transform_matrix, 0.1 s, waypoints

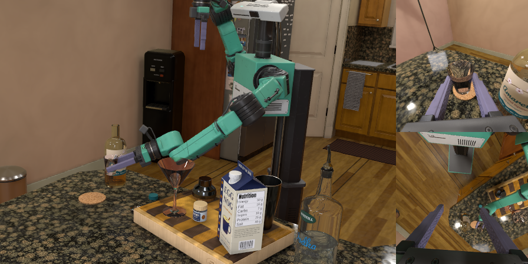R 327 53 520, 0 0 -100, 0 100 0, 80. L 663 231 122, 93 -7 -37, -7 -100 0, 42. Camera 759 1746 707, -24 -93 -29, -97 24 5
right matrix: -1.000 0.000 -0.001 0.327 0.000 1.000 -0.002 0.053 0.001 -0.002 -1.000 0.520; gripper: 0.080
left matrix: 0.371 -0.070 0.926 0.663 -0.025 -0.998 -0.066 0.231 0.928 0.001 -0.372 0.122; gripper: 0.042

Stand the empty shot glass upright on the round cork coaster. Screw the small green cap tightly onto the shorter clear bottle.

right matrix: -1.000 0.000 -0.002 0.327 0.000 1.000 -0.001 0.052 0.002 -0.001 -1.000 0.519
left matrix: 0.378 -0.062 0.924 0.685 0.015 -0.997 -0.073 0.227 0.926 0.041 -0.376 0.106; gripper: 0.033
